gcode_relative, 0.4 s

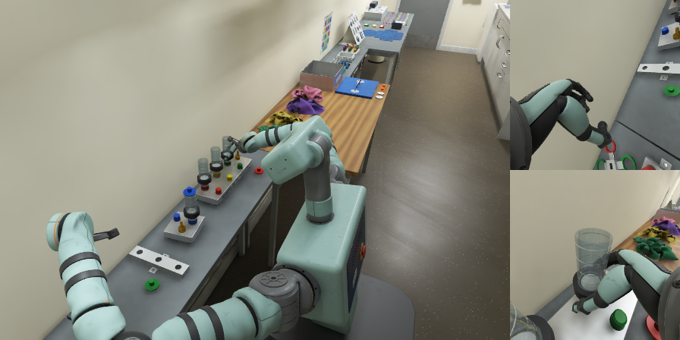R 625 -566 898, 61 19 -77, 30 -95 0, 74, tips 13 -3 104, 19 83 105, 4 84 105. L 575 295 1077, 0 0 -100, -90 44 0, 29, tips 13 -11 91, 13 -68 92, 5 -36 62. Base. Camera -52 687 1764, 33 -76 -56, -91 -40 2

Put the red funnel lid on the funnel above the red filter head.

T1 G91 G1 X-40.2 Y-11.6 Z27.5 A0.0 B0.0 C0.0 S67.1
T1 M100 (thumb) -0.3 3.0 0.1
T1 M100 (index) -0.4 -2.7 0.0
T1 M100 (middle) 0.3 -2.3 0.1
T2 G91 G1 X-0.5 Y-0.1 Z0.3 A0.0 B0.0 C0.0 S28.6
